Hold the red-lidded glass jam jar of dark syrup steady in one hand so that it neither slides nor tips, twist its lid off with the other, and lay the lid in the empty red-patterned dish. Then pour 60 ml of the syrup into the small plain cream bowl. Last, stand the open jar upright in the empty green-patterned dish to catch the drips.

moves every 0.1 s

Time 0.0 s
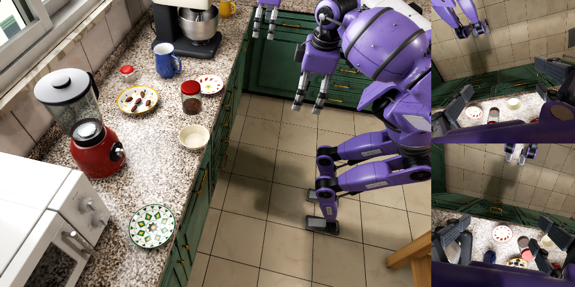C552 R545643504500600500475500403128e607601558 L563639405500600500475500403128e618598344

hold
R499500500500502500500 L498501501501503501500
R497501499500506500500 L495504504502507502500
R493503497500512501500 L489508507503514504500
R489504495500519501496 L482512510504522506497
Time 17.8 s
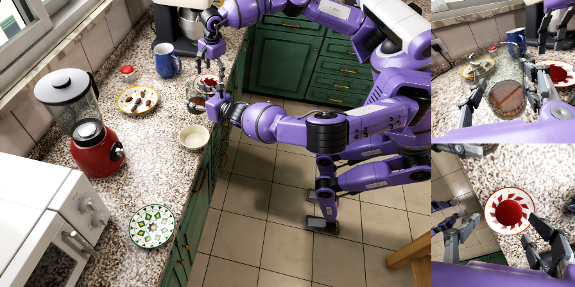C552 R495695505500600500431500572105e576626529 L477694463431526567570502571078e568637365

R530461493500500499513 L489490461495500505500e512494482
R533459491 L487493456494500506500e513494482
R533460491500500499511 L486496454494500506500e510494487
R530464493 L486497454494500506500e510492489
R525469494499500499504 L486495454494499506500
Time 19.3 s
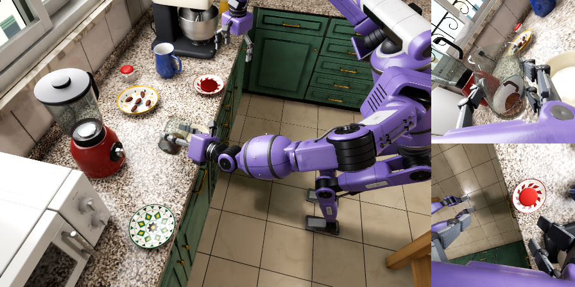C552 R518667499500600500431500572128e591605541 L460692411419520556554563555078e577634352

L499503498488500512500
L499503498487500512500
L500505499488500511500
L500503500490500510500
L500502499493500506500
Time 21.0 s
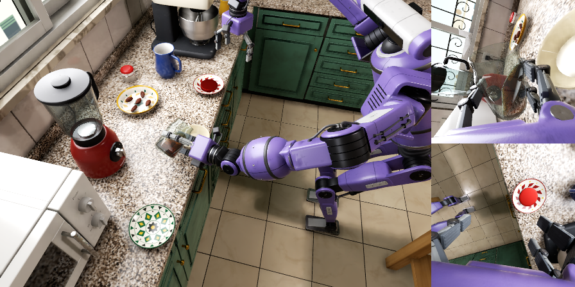C552 R518667499500600500431500572128e591604541 L460694410415513551535587536078e575635355

L500499500496500504500
L501499500493500507500
L501498501491501509500
L501497501490500510500
L501496501490500510500
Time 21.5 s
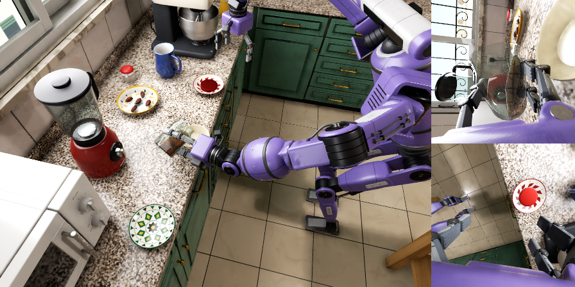C552 R518667499500600500431500572128e591604541 L460694410414508550521595521078e574635356

L501497502492500508500
L501497501493500506500
L501497501495500505500
L501497501496500505500
L502497501495500505500
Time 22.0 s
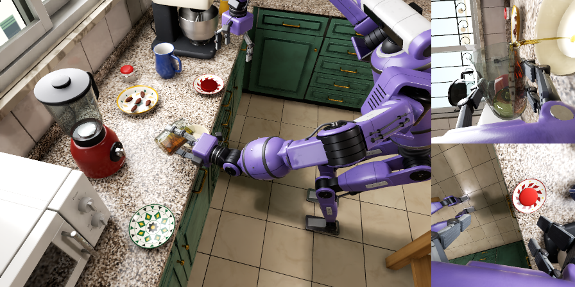C552 R518667499500600500431500572128e591604541 L460693411413503549510599510078e574636357

L502497501495500504500
L501497501497500503500
L501498501498500503500
L501499500498500502500
hold
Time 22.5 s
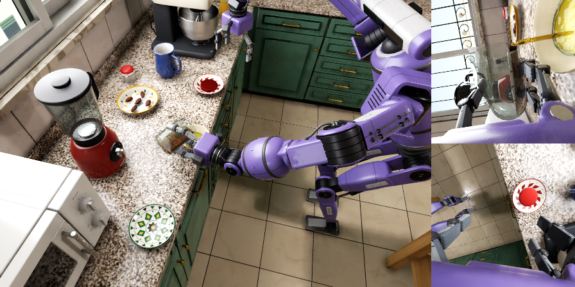C552 R518667499500600500431500572128e591604541 L461692411413502549505600505078e573635357

L500499500
hold
hold
hold
hold
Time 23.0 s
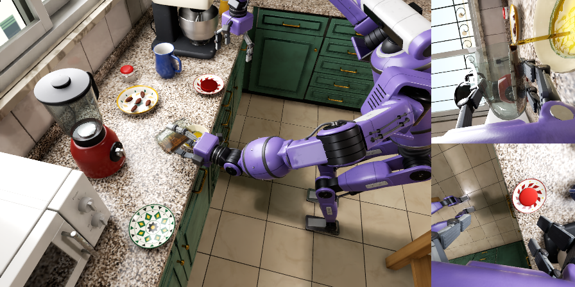C552 R518667499500600500431500572128e591604541 L461692411413502549505600505078e573635357

hold
hold
hold
hold
hold
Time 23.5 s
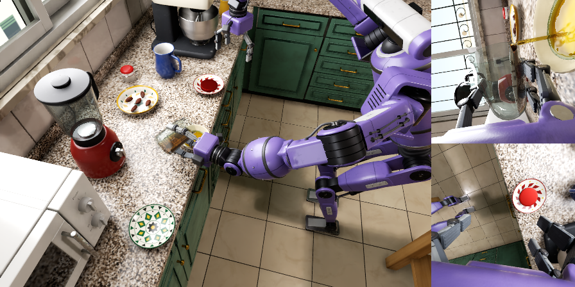C552 R518667499500600500431500572128e591604541 L461692411413502549505600505078e573635357

hold
hold
hold
hold
hold
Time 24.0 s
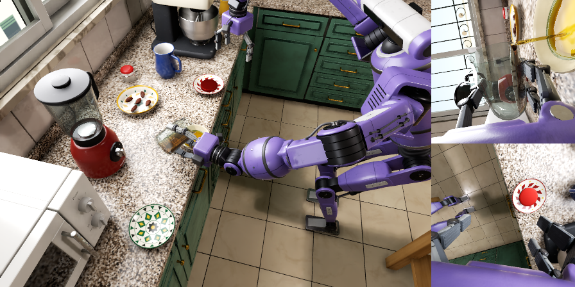C552 R518667499500600500431500572128e591604541 L461692411413502549505600505078e573635357

hold
hold
hold
L500500500502500498500
L499501499505500496500
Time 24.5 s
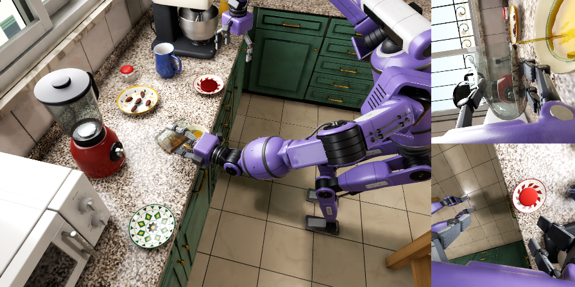C552 R518667499500600500431500572128e591604541 L461692411413503549507600507078e573635357

L499502498508500493500
L498503498510500490500
L498502498512500488500
L499502498512500488500
L500501498512500488500e503501495
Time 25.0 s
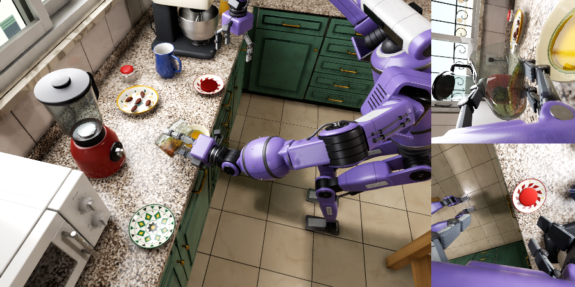C552 R518667499500600500431500572128e591604541 L460694410414510551527592528078e574635356

L500499499513500488500
L500498500513500488500
L501495502513500488500
L502493502512500488500
L502493501512500488500
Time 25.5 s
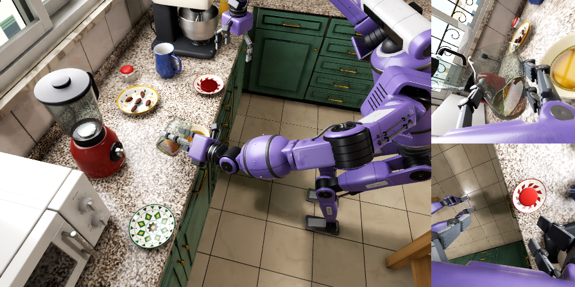C552 R518667499500600500431500572128e591604541 L460692411418518554548573548078e576634354

L502494502513500488500
L502495502512500488500
L501496499508500492500
L500498496505500496500
L500498493508500494500
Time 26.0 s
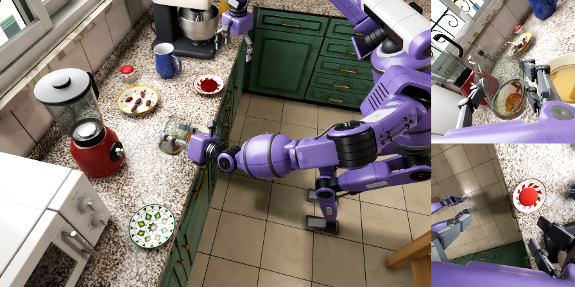C552 R518667499500600500431500572128e591604541 L461691410421522558559555560078e577632353

L500498491511500490500
L500497489512500488500
L500498487512499488500
L498498484512497489500
L497499480511494490500e503501496
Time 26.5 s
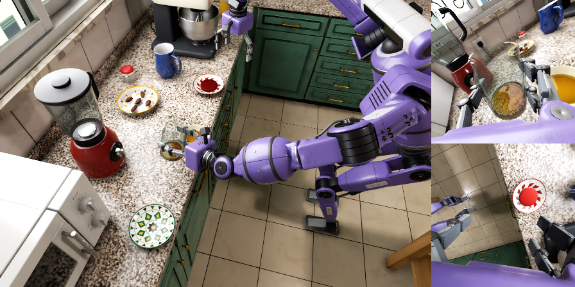C552 R518667499500600500431500572128e591604541 L460690404425525561566528570078e577630353

L496500475511491491500
L495500472511489492500
L494500469509488493500
L494500467508488494500
L493500462506487495500
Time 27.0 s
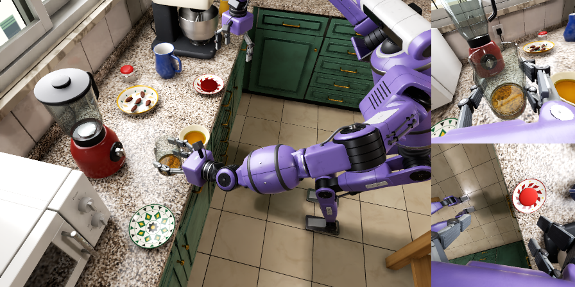C552 R518667499500600500431500572128e591604541 L457690386416526548551503586078e580631350

L491500456503487496500
L491500453501487498500
L491501450500486499500
L491501449499486499500e502507494
L490501449499486500500
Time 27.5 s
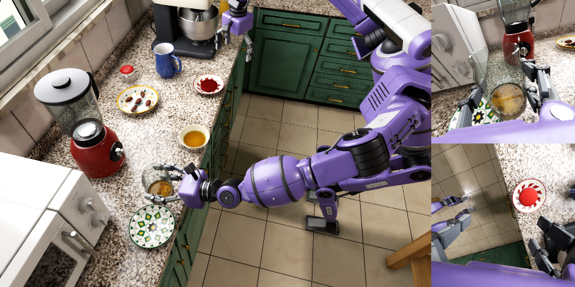C552 R518667499500600500431500572128e591604541 L451691358408529526527500596078e582632347

L490501450500486502500
L491502454500487502500
L493506463500490502500
L496510475500493502500e490507509
L498511488500496501500
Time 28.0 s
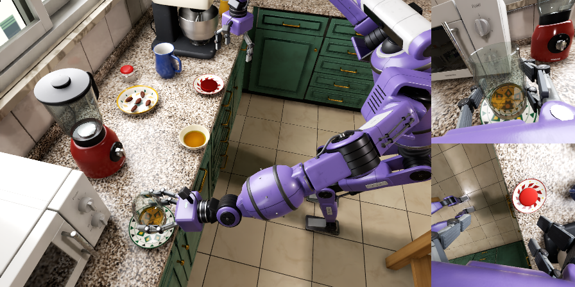C552 R518667499500600500431500572128e591604541 L448695338404526508509500600078e579637350

L499508497
L500504500
hold
hold
L500502501
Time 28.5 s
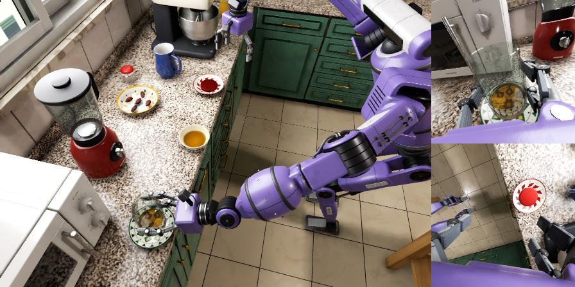C552 R518667499500600500431500572128e591604541 L447697338404526508508500600078e577638351

L500505500
L500507500
L501508500
L501508501
L500507500500500500528
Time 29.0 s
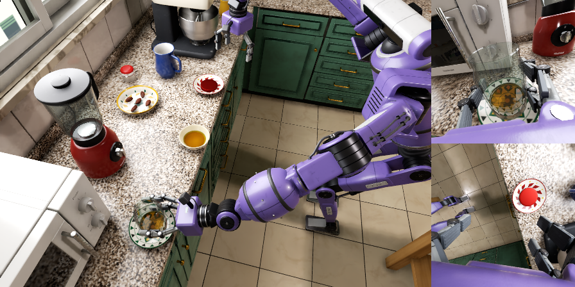C552 R518667499500600500431500572128e591604541 L447701338404526508508500600078e576640352

L500504500
L500502500
hold
hold
hold
